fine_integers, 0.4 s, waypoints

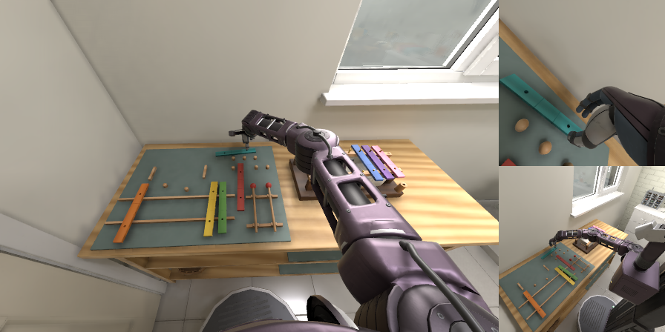R 709 -136 60, -1 0 -100, 100 -8 -1, 33, tips 13 17 105, 20 62 105, 5 62 105, -8 34 55, -18 33 50. Base. Head -13 47. Camera 130 -17 553, 66 -15 -74, -22 -97 0
70854,-13616,5977,-23037,-21254,30,3293,1278,1652,10451,2029,6204,10521,501,6205,10520,-823,3399,5520,-1799,3307,4980,0,0,0,-2256,8242

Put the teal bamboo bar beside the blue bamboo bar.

70828,-13563,6016,-23028,-21249,6,3310,1205,1622,10451,2027,6209,10519,497,6157,10524,-824,3401,5534,-1780,3305,4914,887,4797,2,-2246,8242
